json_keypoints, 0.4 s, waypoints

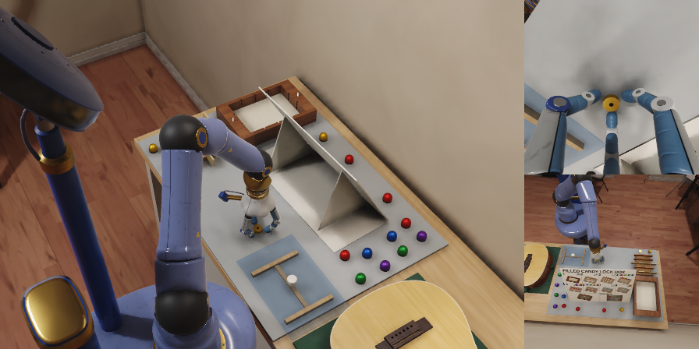R 404 271 25, 0 1 -100, 94 34 0, 35, tips 0 -26 147, 22 13 146, -22 13 147. Base. Camera -175 -678 1441, 36 58 -73, 85 -53 0
{"arm": {"points": [404.1, 270.6, 144.8, 377.7, 261.8, 24.8, 429.8, 280.7, 24.8], "thumb": [0.0, -25.9, 146.7], "index": [21.9, 12.8, 146.1], "middle": [-22.2, 13.3, 146.8]}, "base": [0.0, 0.0, 0.000]}

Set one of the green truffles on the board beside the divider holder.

{"arm": {"points": [409.9, 257.0, 174.1, 379.7, 246.6, 54.1, 439.8, 268.9, 54.1], "thumb": [0.0, -29.9, 146.7], "index": [25.9, 14.8, 147.1], "middle": [-26.2, 15.3, 146.8]}, "base": [0.4, -0.4, 0.001]}
